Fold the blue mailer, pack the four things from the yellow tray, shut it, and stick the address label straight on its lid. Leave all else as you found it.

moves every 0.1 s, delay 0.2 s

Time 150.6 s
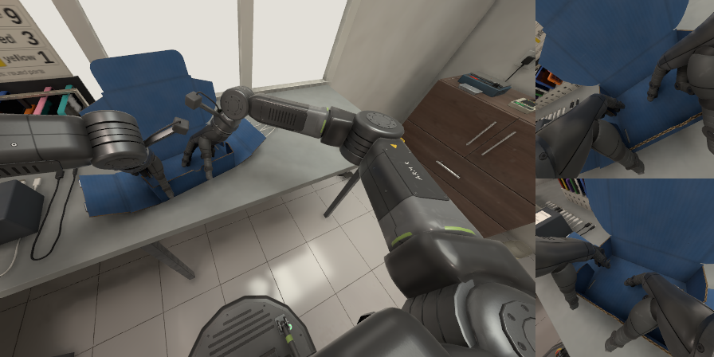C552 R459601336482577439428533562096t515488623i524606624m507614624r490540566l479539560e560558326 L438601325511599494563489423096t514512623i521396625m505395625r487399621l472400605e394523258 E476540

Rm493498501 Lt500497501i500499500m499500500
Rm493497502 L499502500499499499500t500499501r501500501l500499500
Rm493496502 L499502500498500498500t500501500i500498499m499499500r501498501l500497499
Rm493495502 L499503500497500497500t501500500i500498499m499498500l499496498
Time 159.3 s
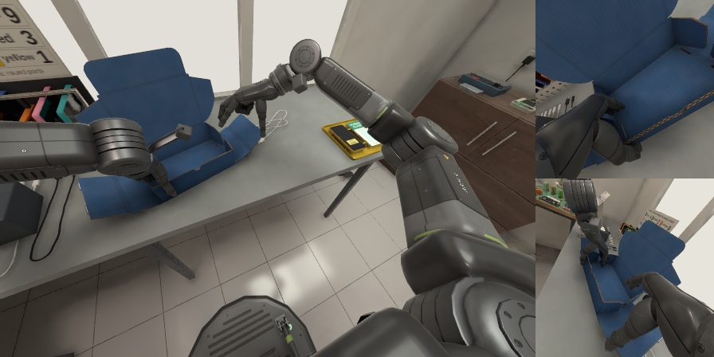C552 R491579357479596484402480508096t515488623i524606624m506607625r490540566l479539560e584556319 L440605323513599491563485424080t522489622i521397625m504393625r488395622l472397603e395524258 E476540

R515499485502505501500 L497502493499508498500
R514499486502505501500 L497503493499508498500
R514500486502505501500 L497503493499508498500
R515500486502505500500 L498503493499508499500
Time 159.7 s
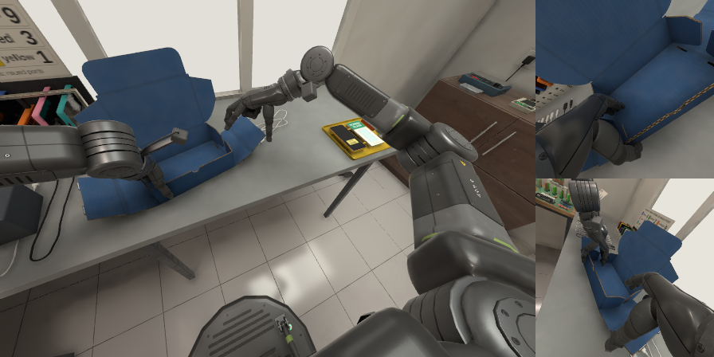C552 R496579353477596488403478513096t515488623i524606624m506607625r490540566l479539560e591557316 L439605321512599490556485418079t524489622i521397625m503393625r488396622l472397603e392525255 E476540

R515500486501505500500 L498503494499508499500
R515499486501505501500 L498503494499508498500
R515500486502505501500 L497502494499509498500
R515500486502505501500 L498502493499509498500
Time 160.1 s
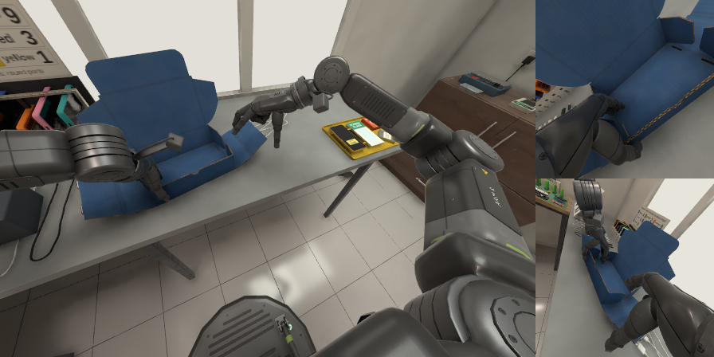C552 R502580348475597491405477519096t515488623i524606624m506607625r490540566l479539560e600557311 L438605320510599489547485413079t524488622i521397625m503392625r488397622l472397603e390525253 E476540

R513500487502505500500 L498502494499509498500
R509499491501503500500
Lt495514503
Lt493511503i500498499
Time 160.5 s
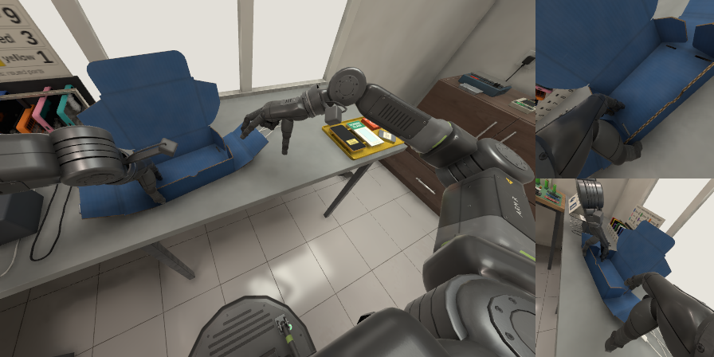C552 R507580343474596496406476525096t515488623i524606624m506607625r490540566l479539560e607556305 L437605319510599488538485409079t524488622i521397625m502392625r488397622l472397603e387526250 E476540

Lt493509503
Lt493510499
Lt495506499i500497499
L501503498499501499500t496500500r503502500
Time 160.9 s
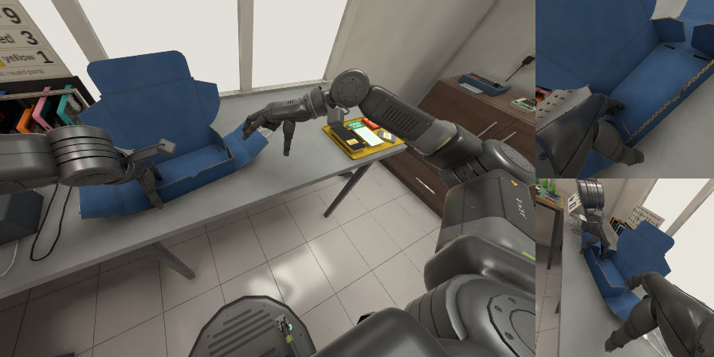C552 R507580343474596496406476525096t515488623i524606624m506607625r490540566l479539560e609556303 L437605319510599488537485408092t518502625i521398626m502393625r488397622l472397603e387526250 E476540

hold
hold
L501503498498501500500
L501503498497501501500
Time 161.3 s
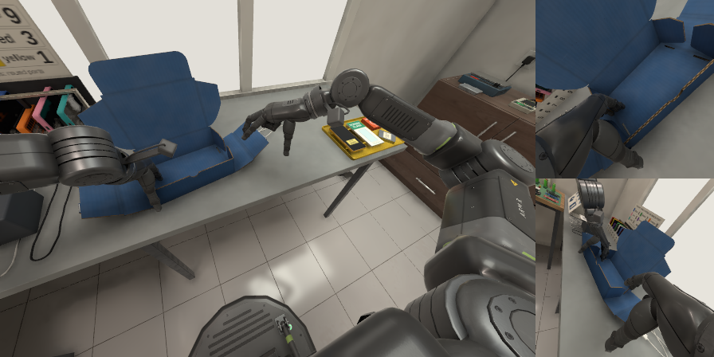C552 R507580343474596496406476525096t515488623i524606624m506607625r490540566l479539560e609556304 L437605319509599487537485408096t515507624i521397625m502393625r488398622l472397603e387526250 E476540

L501503498496501502500
L501503498496500503500e509496509
L502503498496500503500
L502503498496500503500
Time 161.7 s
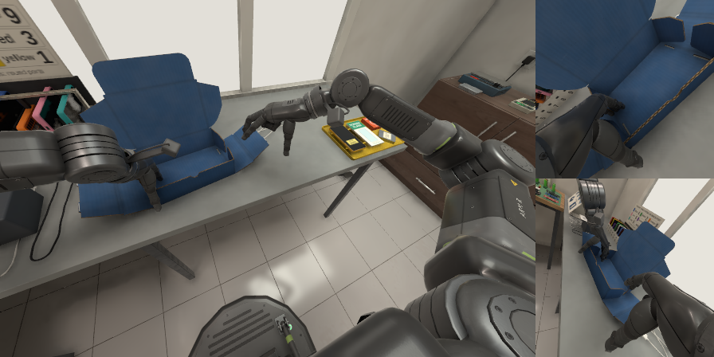C552 R507580343474596496406476525096t515488623i524606624m506607625r490540566l479539560e609556304 L437605319506599485537484409096t514506624i521397625m502392625r488398622l472397603e388525251 E476540

hold
hold
hold
R502504509502496501500t500505502i500490502m500494500
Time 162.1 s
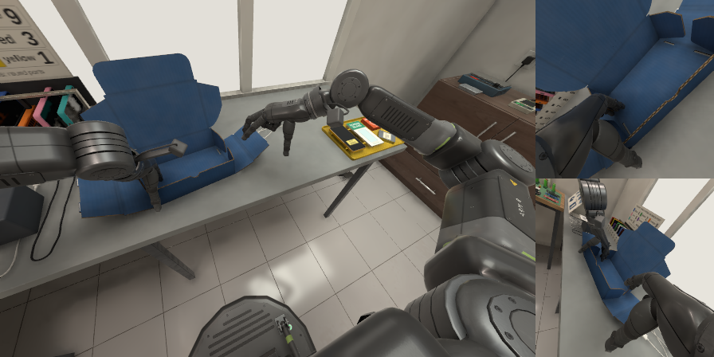C552 R507580343474596496406476525096t515488623i524606624m506607625r490540566l479539560e609556304 L437605319502598483538483409096t513506624i521397625m503392625r489398622l472397603e391524254 E476540

R505509520504492501500t500511502i500485502m500489500
R507513528505490502500t500511501i500486501m500488500
R508512529506489502500t500512500i500490500m500488500e490506508
R508512528506489502500t500509500i500491500m500488500
R507512528506489501500t500511500i500490500m500488500
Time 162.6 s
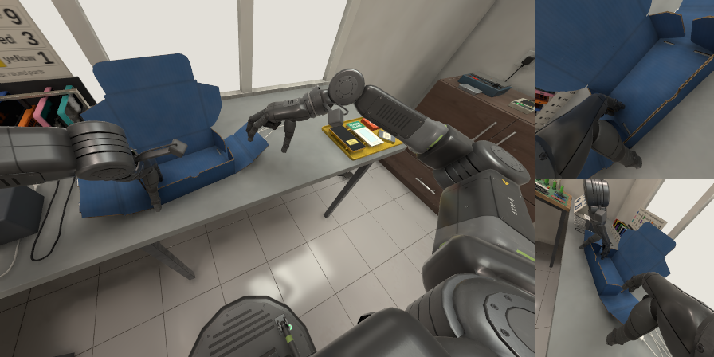C552 R509583349473596497405474517082t515497625i524592626m506597625r490540566l479539560e607558305 L437605319502598483538483409096t513506624i521397625m503392625r489398622l472397603e391524254 E476540

R507512528505489501500t500512500i500490500m500488500
R507513529505489501500t500510500i500497500m500495500
R507513529505489501500t500503500i500497500m500496500
R507512529506490501500t500502500
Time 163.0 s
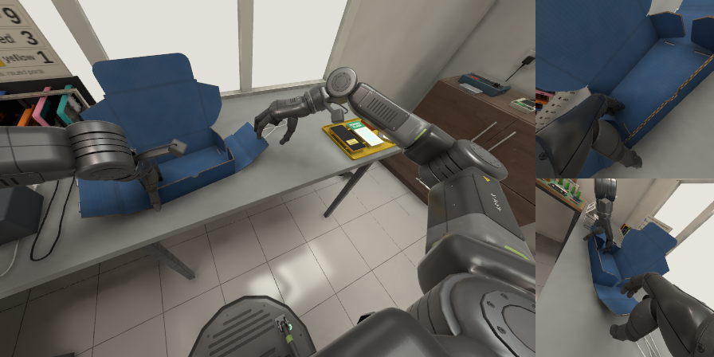C552 R512588360471596500404471501057t515510625i524581626m506582626r490540566l479539560e602560309 L437605319502598483538483409096t513506624i521397625m503392625r489398622l472397603e391524253 E476540

R507512528506490502500t500503499i499495499m500496499
R507513527506489502500t500501500i500499500m500499500
R504514524505489502500
R500516519505489501500t500499500i500502500
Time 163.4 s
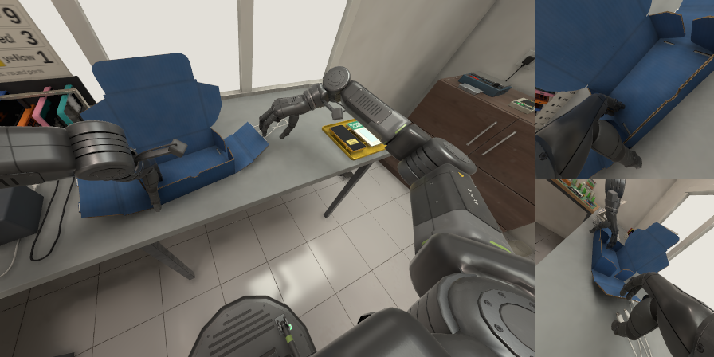C552 R515593371469595502406470486047t515515625i524577626m506578625r490540566l479539560e594564313 L437605318502598483538483409096t513506624i521397625m503392625r489398622l472397603e391524253 E476540

R494518510503490501500
R489516501502490503500
R481503491498492508500
R475488485496494513500e492506502
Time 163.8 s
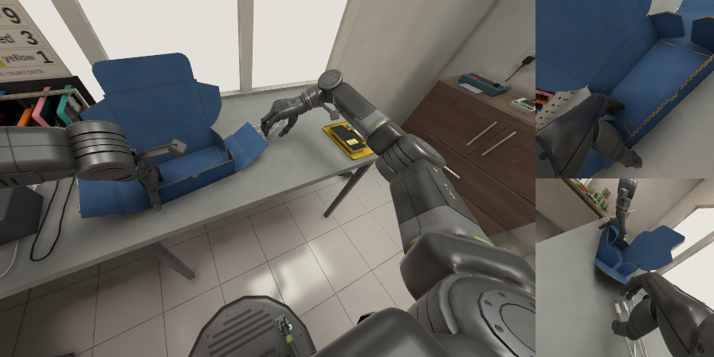C552 R516599379467594503410469471047t515516624i524578625m506577625r490540566l479539560e584566318 L437605318502598483538483409096t513506624i521397625m503392625r489398622l472397603e391524253 E476540

R471477481494496516500
R470475480494496516500
R469476479494496516500
R467478479495495514500m501501500
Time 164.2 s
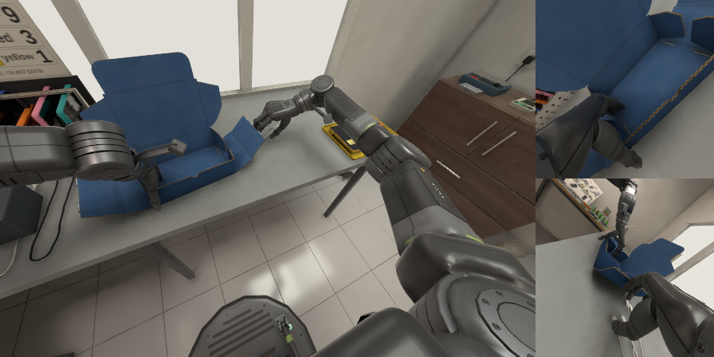C552 R507597374454589496418455465047t515516624i524578625m506577625r490540566l479539560e580568319 L437605318502598483538483409096t513506624i521397625m503392625r489398622l472397603e391523253 E476540

R466482477496496510500
R463486476498496506500e489504502
R463488475499496503500m500502500
R463491475499495503500
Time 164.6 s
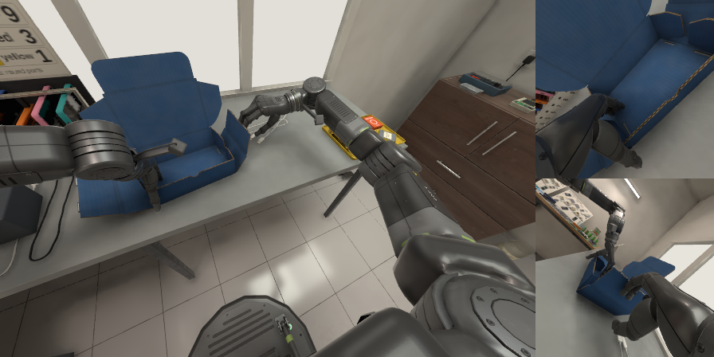C552 R495589367439578488429439464047t515516624i524578625m507577625r490540566l479539560e577572319 L437605318502598483538483409096t513506624i521397625m503392625r489398622l472397603e391523253 E476540

R465502476498493504500m500501500
R470514479498491505500m500499500
R479519485499492502500
R487517490501495498500i501502500
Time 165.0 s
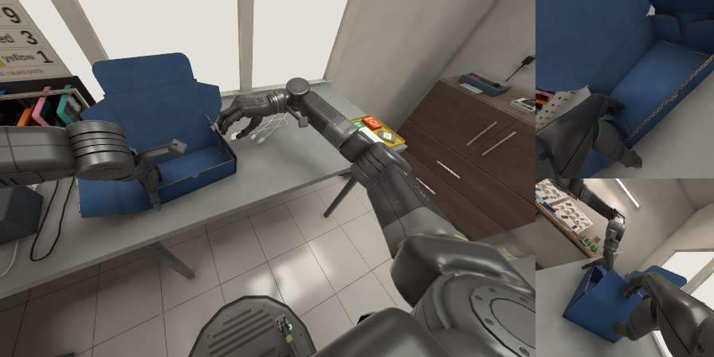C552 R481586358436575482435436461047t515516624i523577625m507579625r490540566l479539560e573574320 L437605318502598483538483409096t513506624i521397625m503392625r489398622l472397603e391524253 E476540

R492514493504497493500
R493512494506498490500e495490504
R494509495509499486500
R495507496511499483500
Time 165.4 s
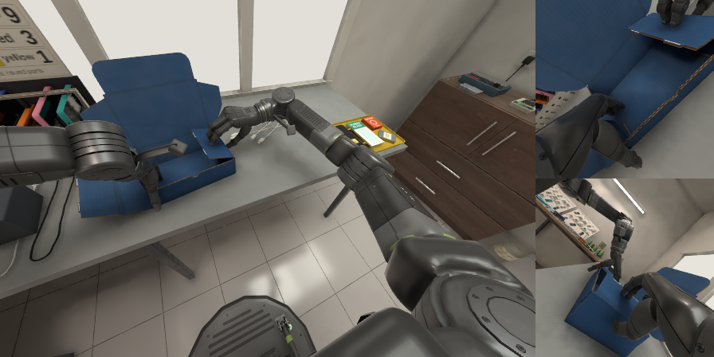C552 R475593354439576477437436455047t515516624i524578625m507578625r490540566l479539560e566577320 L437605318502598483538483409096t513506624i521397625m503392625r489398622l472397603e391523253 E476540

R495506496511499483500i500500501
R495505496509499486500t500501500
R497504497506500491500
Ri500499500 Lt499498500
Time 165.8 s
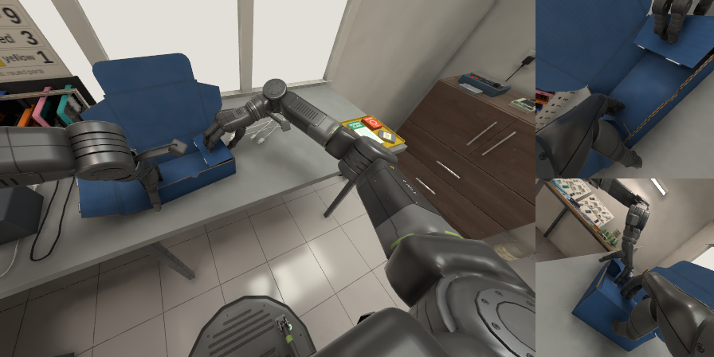C552 R473596353455588486428454448048t515515624i524579625m507578625r490540566l479539560e565571323 L437605318502598483538483409096t513506624i521397625m503392625r489399622l472397603e391524253 E476540

R500501499
Rm499500500
Ri500499500 Lt498500500
R500501499t501508499i500495499m500496499r500500499l500500499
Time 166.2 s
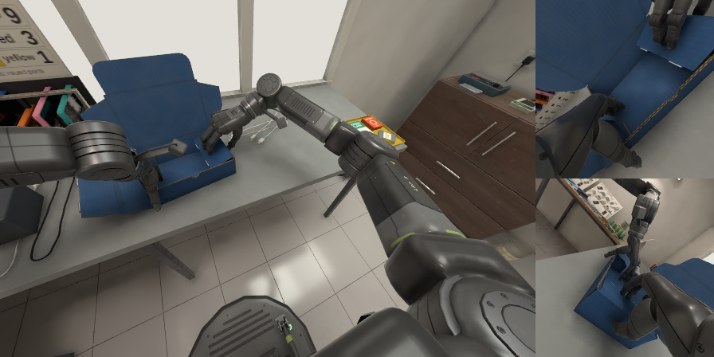C552 R473597353462592490425463446048t515515624i524579626m507578625r490540566l479539560e564569323 L437605318502598483538483409096t512505624i521397625m503392625r489399622l472397603e391524253 E476540

R500502499 Lt498499500m498503501
R500504500501500498500r500500498l500500498
R499506500503501495500
R498506501506502491500
R498506501508502489500i499496500r500501499
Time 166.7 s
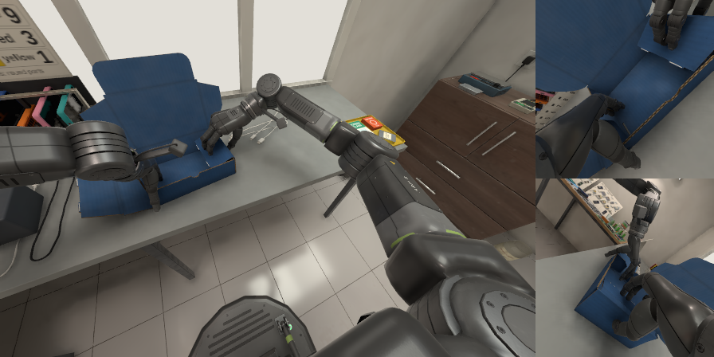C552 R473597353462592491424464446045t515517624i524577625m506576625r490540565l478539558e564569323 L437605318502599483538483409096t510506624i521397625m503392625r489399622l472397603e391524253 E476540

R498505500509502487500t500505500i499496500m500497500l501501499
R497504499510503485500
R497503498512503483500i500497500e491478505
R497502498513503481500
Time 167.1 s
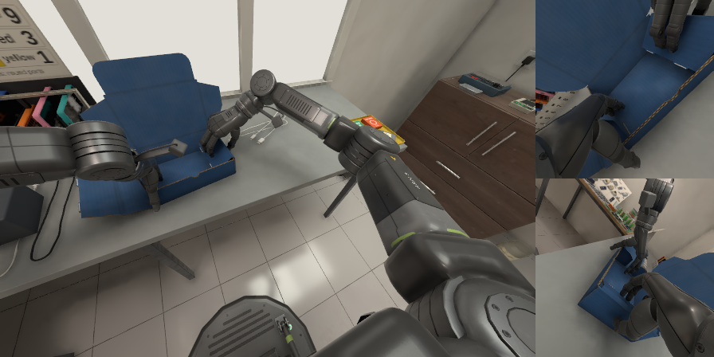C552 R473599354474597499420478445039t516520624i524575625m506574624r490541563l479539557e563565324 L437605319502598483538483409096t510505624i521397625m503392625r489399622l472397603e391524254 E476540

R497503498513503481500t500504500
R497503498513504481500
R498503498513504481500
R498503498513503481500t499504499
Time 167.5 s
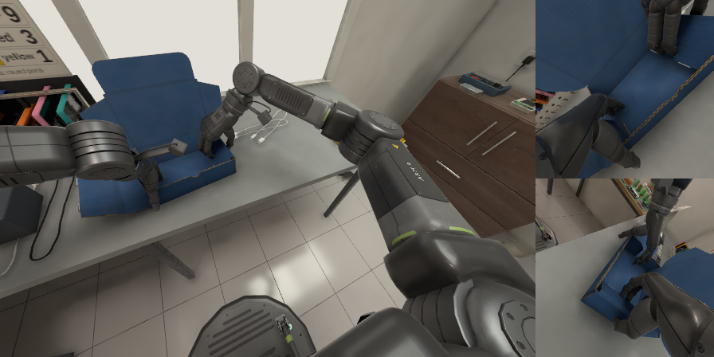C552 R473600354497599514416505447038t516521624i524573625m507573624r490541563l479540557e560557326 L437605318502599483538483409096t510505624i521397625m503392625r489399622l472397603e391523254 E476540

R499504499511503484500t500505499
R500504500508502488500t500505499
R501504501505502493500
hold
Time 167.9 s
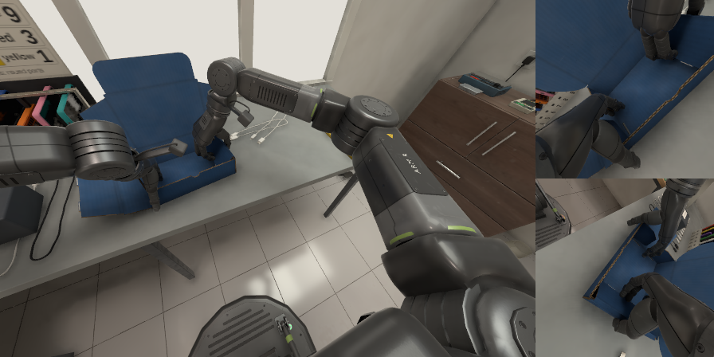C552 R472600353519594528418531452040t515519624i524574625m507573624r490541563l479540557e552550326 L437605318502598483538483409096t510505624i521397625m503392625r489399622l472397603e391524254 E476540

hold
R503503501501500498500
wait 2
R503503502
R504503503
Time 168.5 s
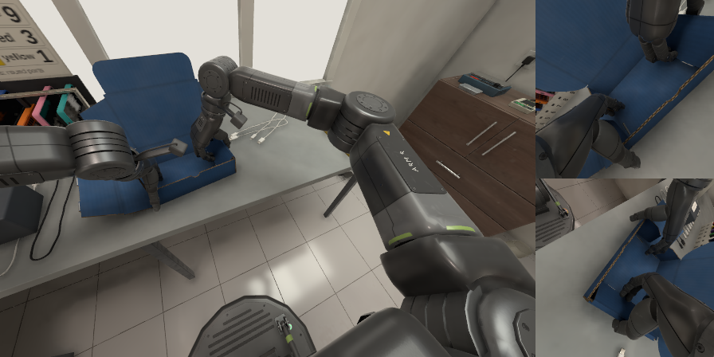C552 R472600353524592531419537454041t515518624i524575625m506573624r490541563l479540557e551549326 L437605318502599483538483409096t510505624i521397625m503392625r489399622l472397603e391524254 E476540

R506503503498500502500
R507503504496499506500
R508502505494499508500e514507500
R507502504494499509500
R507501504493499509500
